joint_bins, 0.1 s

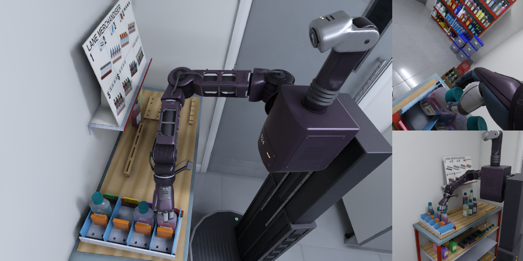R joints 81 20 -105 100 84 -37 -11, 417 94 192, 2 0 -100, 0 100 0, 27, tips 14 17 105, 20 57 105, 6 58 106, -9 36 47, -18 35 42. Torso joints 856. Base. Camera 448 432 954, -15 -66 -73, -99 10 12

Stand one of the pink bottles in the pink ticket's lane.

127 127 128 127 128 128 128 40 128 128 128 128 128 128 128 128 128 128 128 128 128 128 128 128 128 128 128
